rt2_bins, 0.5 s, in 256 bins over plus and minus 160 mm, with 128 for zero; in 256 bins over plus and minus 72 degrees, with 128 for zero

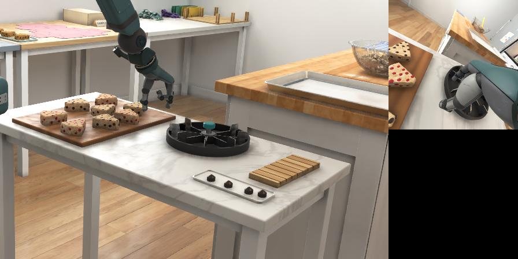R 617 -251 98, 9 10 -99, 81 -59 2, 41, tips 16 8 124, 15 86 126, 6 44 74. Base. Camera -882 -834 534, 91 28 -30, 32 -94 8

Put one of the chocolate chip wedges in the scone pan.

0 109 219 130 121 135 158 150 127 127 128 128 127 128 128 128 129 128 128 128
